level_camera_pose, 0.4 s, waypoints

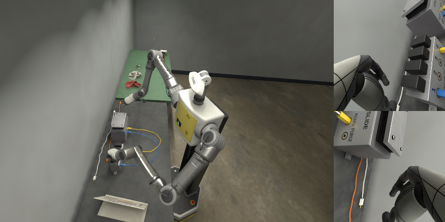R -293 1045 1281, -45 67 59, -71 13 -69, 21, tips 15 24 122, 17 77 123, 7 47 80, -11 43 71. L -275 1071 658, -25 96 -11, 74 12 -66, 20, tips 15 -25 122, 17 -76 123, 7 -47 80, -11 -44 71. Base. Camera 2108, 7 65 75, 99 -10 0
R427761570455567559429513431021t500500500i500500500m500500500r500500500 L431768414475596489574512434020t500500500i500500500m500500500r500500500 B500500500

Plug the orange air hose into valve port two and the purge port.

R411771602474568569409507459021i500499500 L420775408490599506595512470021t500499500i499500500m500500499r500500499
